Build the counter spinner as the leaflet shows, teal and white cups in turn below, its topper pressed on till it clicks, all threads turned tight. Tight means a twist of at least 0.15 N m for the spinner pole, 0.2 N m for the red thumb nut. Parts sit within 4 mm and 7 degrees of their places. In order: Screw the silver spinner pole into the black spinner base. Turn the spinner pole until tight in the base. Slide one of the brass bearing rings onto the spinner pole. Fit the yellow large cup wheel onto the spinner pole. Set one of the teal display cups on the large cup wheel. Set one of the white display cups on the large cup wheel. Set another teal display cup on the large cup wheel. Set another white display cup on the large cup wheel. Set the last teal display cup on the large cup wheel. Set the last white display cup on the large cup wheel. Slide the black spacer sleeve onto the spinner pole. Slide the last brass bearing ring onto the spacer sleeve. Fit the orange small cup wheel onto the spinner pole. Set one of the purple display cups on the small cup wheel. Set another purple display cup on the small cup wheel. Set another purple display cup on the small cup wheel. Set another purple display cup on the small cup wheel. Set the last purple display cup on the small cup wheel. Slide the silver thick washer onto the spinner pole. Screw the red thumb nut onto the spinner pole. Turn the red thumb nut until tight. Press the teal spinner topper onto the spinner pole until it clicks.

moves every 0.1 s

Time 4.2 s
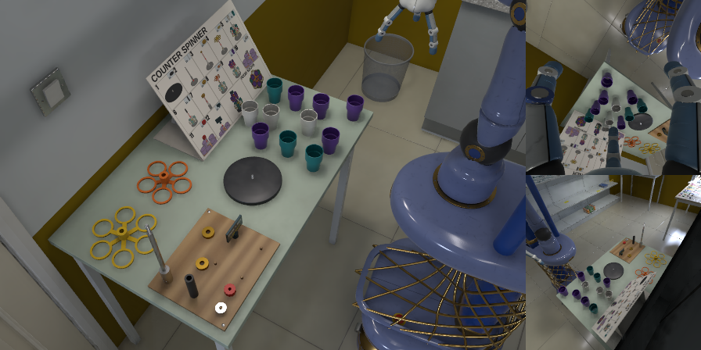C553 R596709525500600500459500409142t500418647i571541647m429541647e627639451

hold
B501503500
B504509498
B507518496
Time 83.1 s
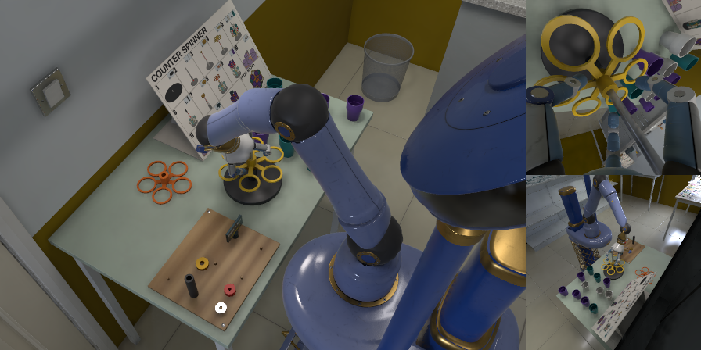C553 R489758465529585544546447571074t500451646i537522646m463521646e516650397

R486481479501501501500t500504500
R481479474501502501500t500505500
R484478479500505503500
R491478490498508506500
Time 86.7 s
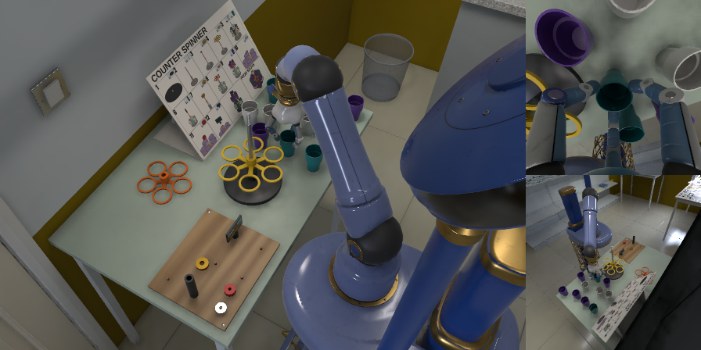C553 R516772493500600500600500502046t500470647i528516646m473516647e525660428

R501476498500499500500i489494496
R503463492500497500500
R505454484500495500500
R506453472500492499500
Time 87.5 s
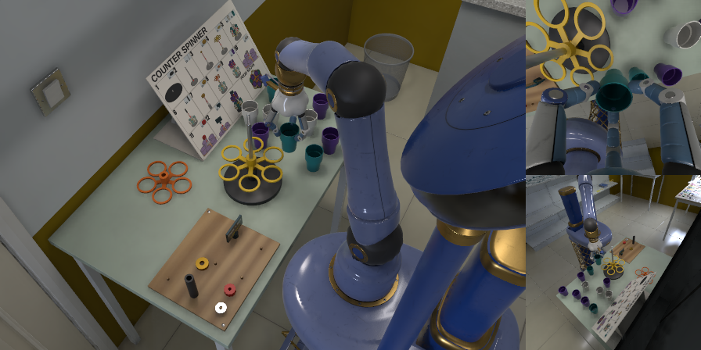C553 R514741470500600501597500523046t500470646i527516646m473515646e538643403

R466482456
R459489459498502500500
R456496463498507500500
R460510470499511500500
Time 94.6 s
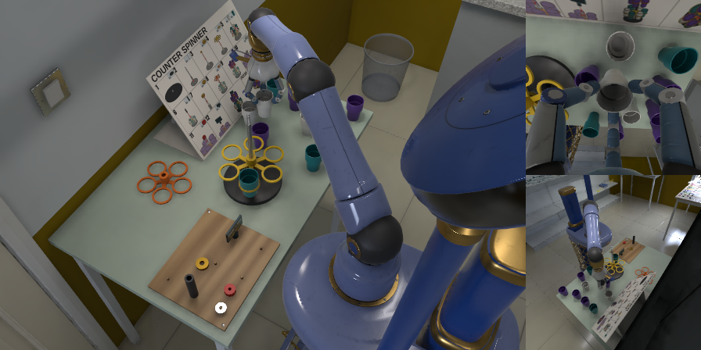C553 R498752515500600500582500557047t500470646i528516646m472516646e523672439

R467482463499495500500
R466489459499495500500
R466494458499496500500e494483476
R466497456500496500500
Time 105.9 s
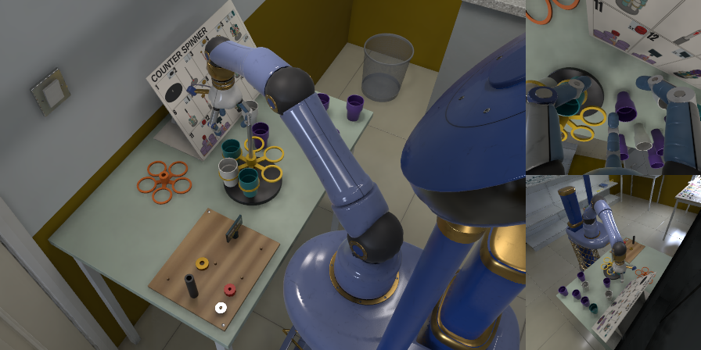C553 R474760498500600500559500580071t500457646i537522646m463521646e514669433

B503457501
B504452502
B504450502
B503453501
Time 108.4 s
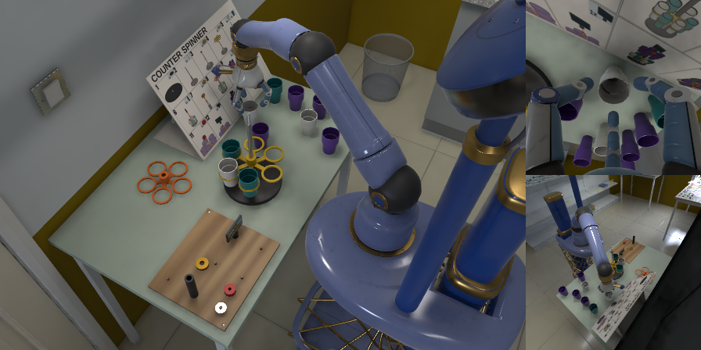C553 R488769525500600500559500581063t500461646i534520646m466520646e526672462

R501517501t500504500i496498500m504498500
R500510500t500505500i496498500m504498500
Rt500504500i496498500m504498500
Rt500504500i496498500m504498500
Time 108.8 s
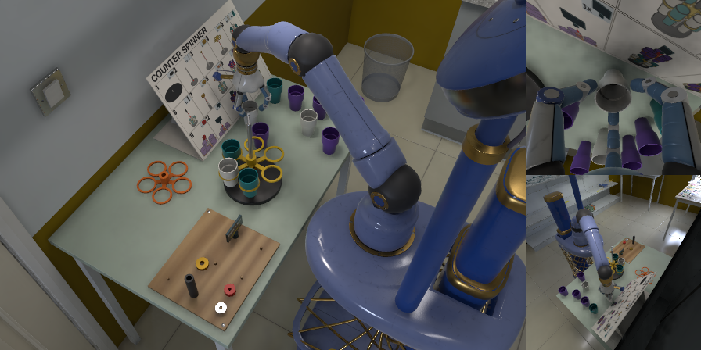C553 R488773525500600500559500581053t500467646i530517646m470518646e525674463

Rt500504500i496498500m504497500
Rt500504500i496498500m504497500
Rt500500501i500499500m500499500
Rt500503499i496497499m504497499
Rt500507498i491495497m509495497
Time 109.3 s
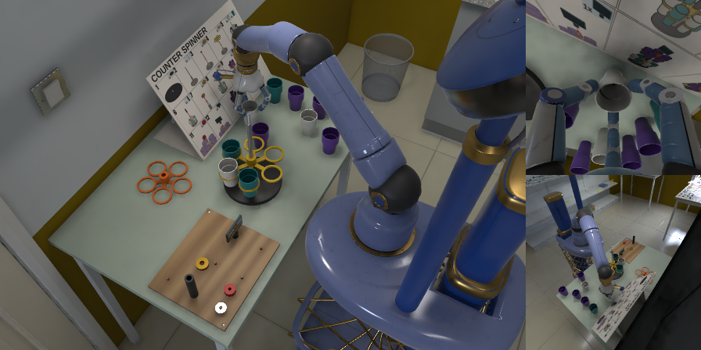C553 R488772525500600500559500581049t500468647i528516647m472516647e525674463

R501494499t500509497i488494496m512494496
R501483499i489494496
R503470494500498500500
R506459487500496500500
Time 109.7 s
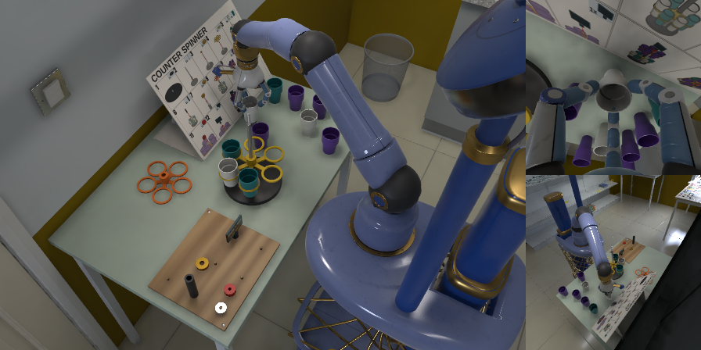C553 R488766525500600500558500581046t500469646i527515646m473516646e527670461

R510456476500493500500m510494496
R514458465500490500500
R517465457499489499500
R519471452499489499500
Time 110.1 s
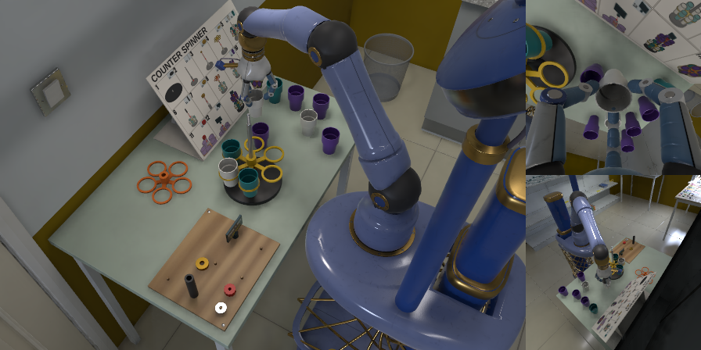C553 R493749511499600501548500588046t500469646i527515646m473516646e535656448

R518476448499489499500
R517480446499490499500
R516483445499491499500
R514485444499493499500
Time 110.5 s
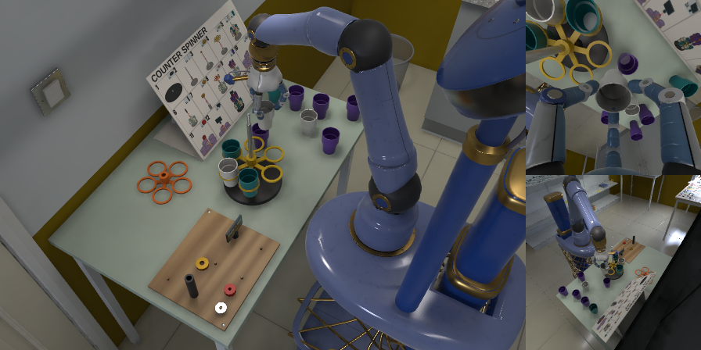C553 R500740490499600501534499594046t500469646i527515646m473516646e548644432

R512489443
R509494442499500499500
R506504447498505500500
R502517455498510500500
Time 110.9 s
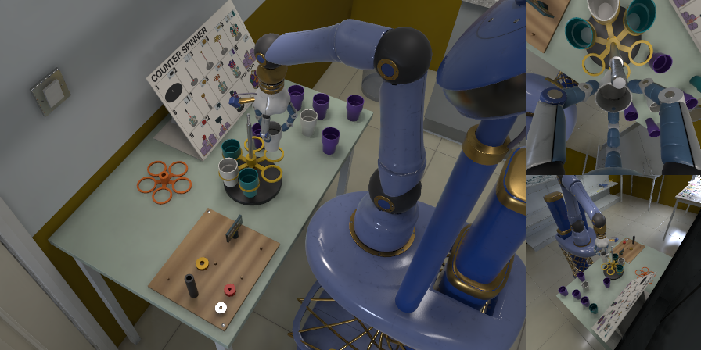C553 R504738466499600501534499594046t500469646i527515646m473516646e560639419

R498526467499511499500
R496526480499510499500
R498518489499507500500
R499508495
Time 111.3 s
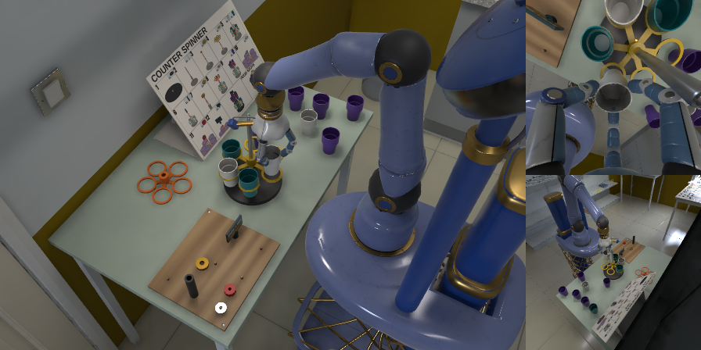C553 R503748457500600500547500588046t500469646i527515646m473516646e559640418

hold
hold
hold
hold
R501510502
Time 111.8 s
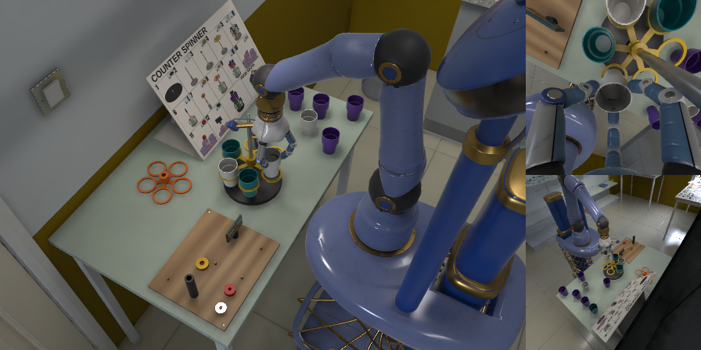C553 R503748456500600500547500588046t500469646i527515646m473516646e559640418

R502520504t500508497i489496496m509493497
R501527503
R501527501
R500522500
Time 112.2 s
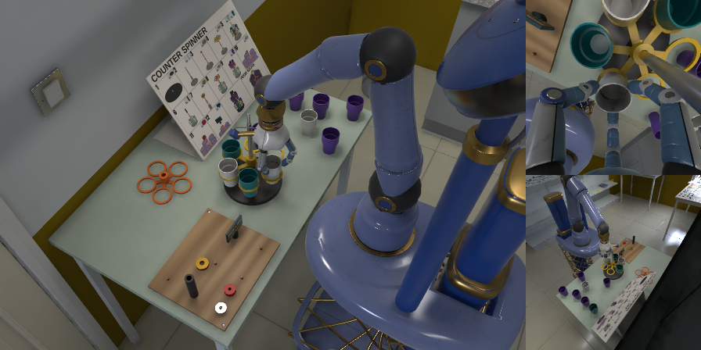C553 R504758457500600500547500588046t500469646i526516646m472515646e553641422

R500515500i491494497
R500508500
hold
Rm511495496
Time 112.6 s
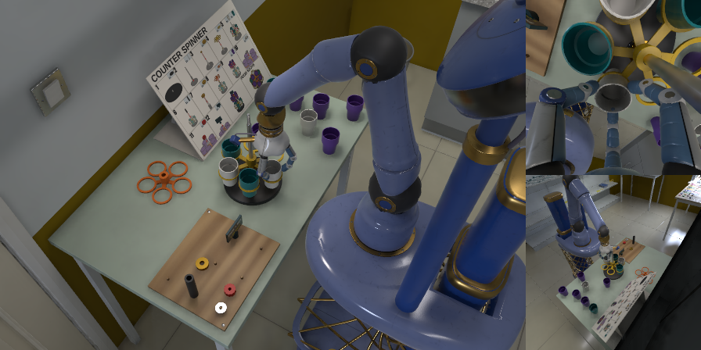C553 R504762457500600500547500588046t500469646i526516646m472515646e550642424

hold
Rt500506498i493496498m508496497
R500500500t500502499i498499499m503498499
Rt500499500i501500500m499500500
R500499500t500499500i501501500m499500500
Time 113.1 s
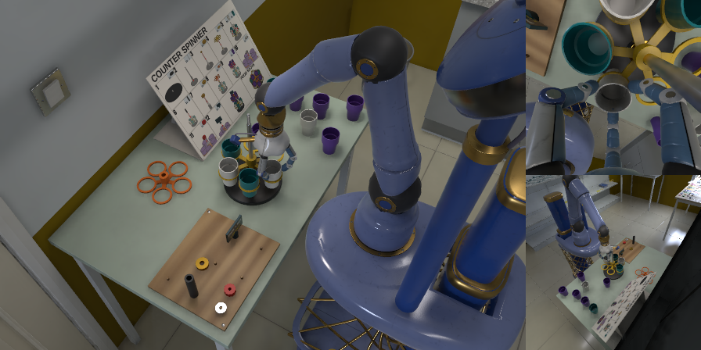C553 R504762457500600500547500588048t500468646i527516646m472516646e551642424

R500498500t500498500i501501500m498501500
R500491500t500498500i502501500m498501500
R501483500500499500500t500494500i505503500m495503500
R508480503500493500500t500491500i508505500m492505500
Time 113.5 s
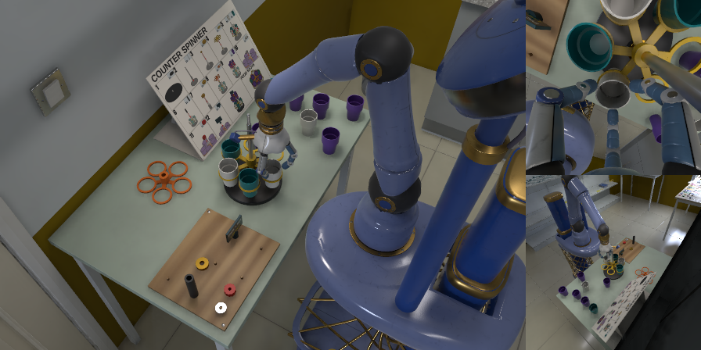C553 R504759457500600500547500588054t500465646i530517646m469517646e553641422

R517483508500487500500t500492500i508504500
R527490519500479500500t500495500
R531496530500475500500
R527501541500478499500
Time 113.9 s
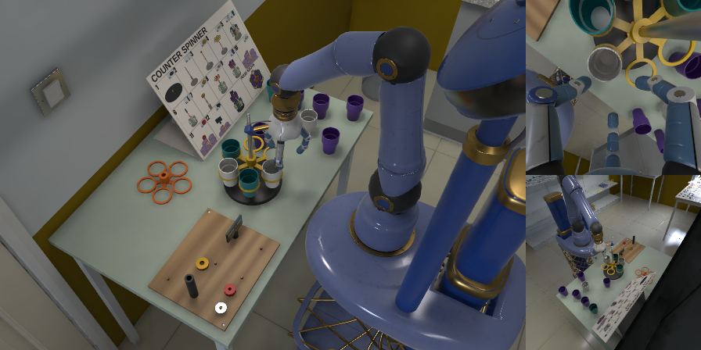C553 R514754464499600500521501598070t500457646i537521646m463521646e559640420

R518505550500484499500
R507507555500492499500
R500508556
R494508556501501500500
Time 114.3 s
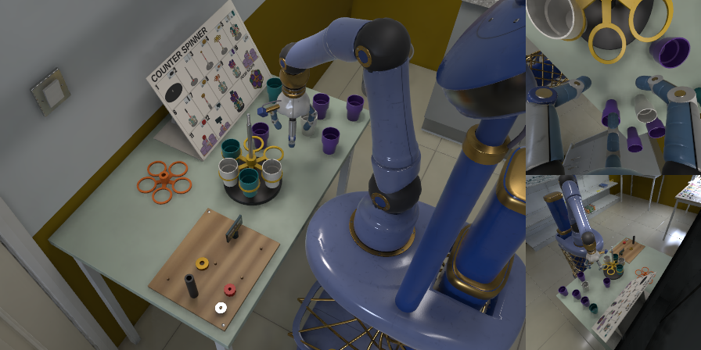C553 R518756486500600498507502600070t500457646i537521646m462521646e552643432

R491508556501504500500
R488508556501506500500
R487508555501508500500
R487507555502509500500
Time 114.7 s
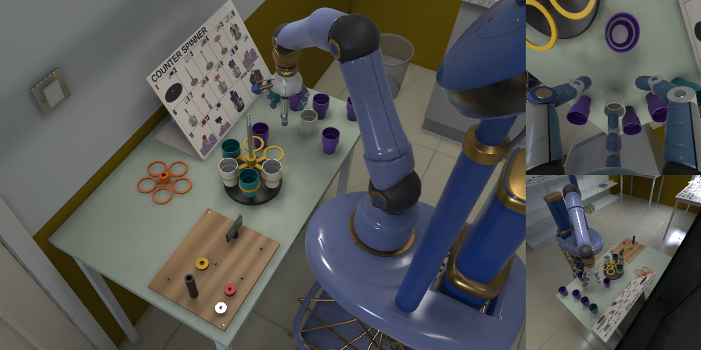C553 R514759509500600498514502599070t500457646i537521646m462521646e542652448

R487507555502509500500
R488508555501510500500
R489508555501511501500
R490508553501511501500
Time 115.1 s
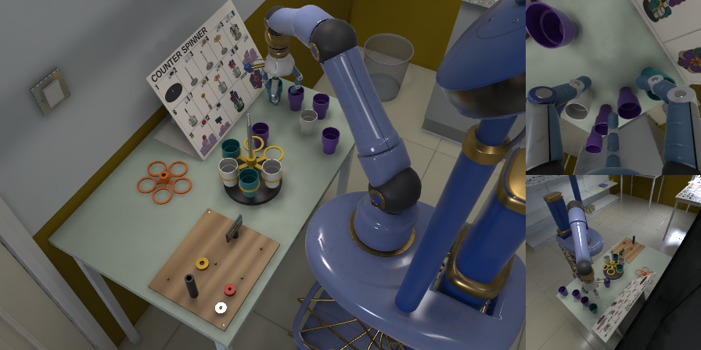C553 R510762532501600498528501596070t500457646i537521646m462521646e536666463

R491507550502510501500
R493506539502508501500
R496504528501506500500
R497502514
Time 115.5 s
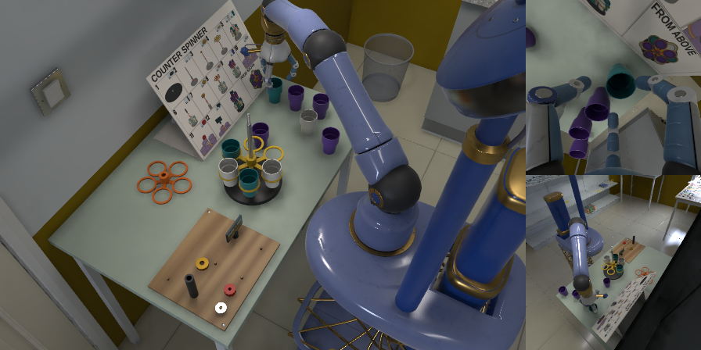C553 R508765549500600499539501592070t500457646i537521646m462521646e534682475

hold
R499500500501501501500
hold
hold
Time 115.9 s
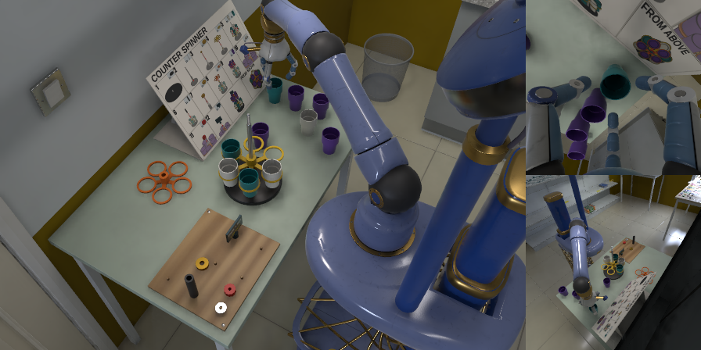C553 R507765550500600499540501592070t500457646i537521646m462521646e534683476

hold
hold
R500499501
hold
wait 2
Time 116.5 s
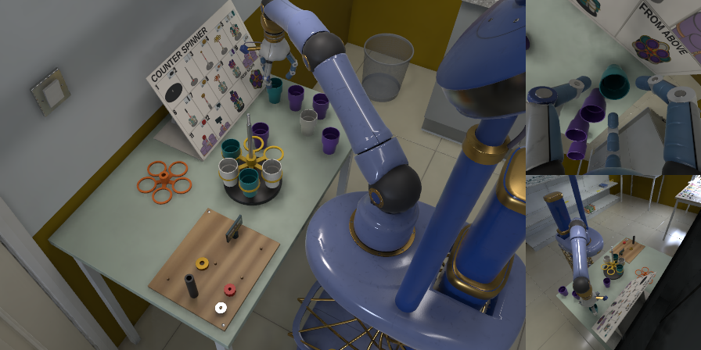C553 R507765550500600500540500592070t500457646i537521646m462521646e534683476

R500507501t500504500i496498500m504498500
R500515502i496498500
R500519501t500504500i496498500m504498500
R500517500t500504500i496498500m504498500
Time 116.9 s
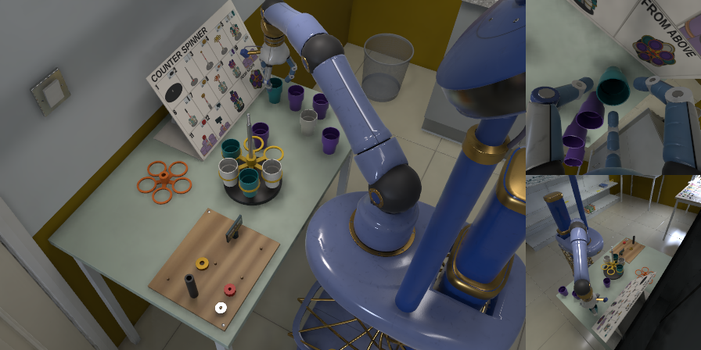C553 R507770551500600499540501591063t500461646i534520646m466520646e533685477

R500509500t500504500m504498500
R500503500t500504500i497498500m504498500
Rt500504500i497498500m504498500
Rt500504500i497498500m504498500
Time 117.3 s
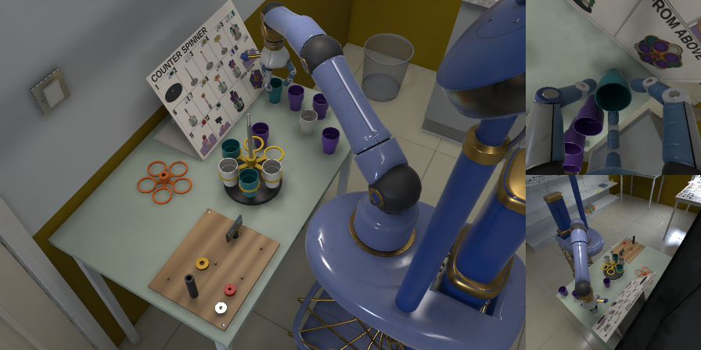C553 R507772551500600500540500592054t500465646i531518646m470517646e533686477

Rt500504500i497498500m504498500
Rt500504500i497498500m504498500
Rt500501500m501500500
Rt500502500i498499500m503498500
Rt500505498i494497498m507496497
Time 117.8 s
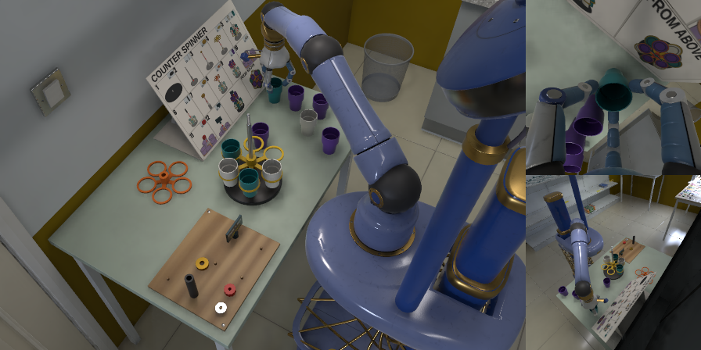C553 R507772551500600500540500592048t500468647i529516646m473516647e533686477

Rt500509497i490494497m511493496
Ri489494497
hold
hold
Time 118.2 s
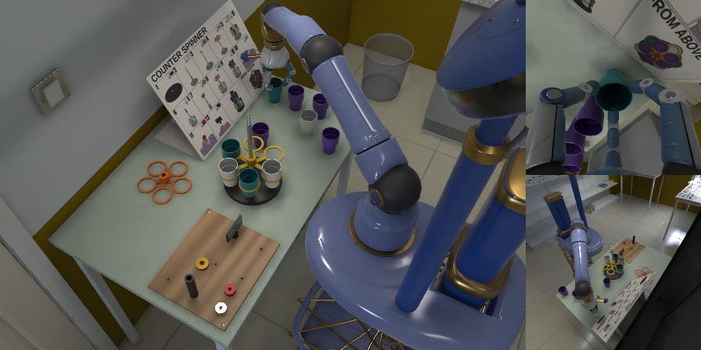C553 R507772551500600500540500592046t500470646i527516646m473515646e533686477

R500491498i491494497
R500482493
R500478480500501500500
R499479467500502500500
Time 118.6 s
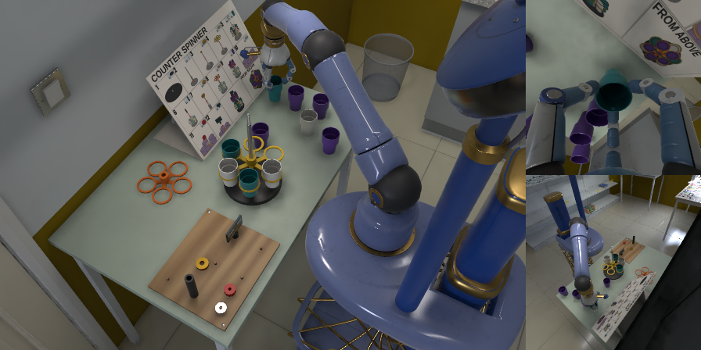C553 R507766546500600500541500591046t500469646i527516646m473515646e533680474

R500479457500504500500
R501480451500504500500
R502480449499504500500
R503480448499505499500e512464463
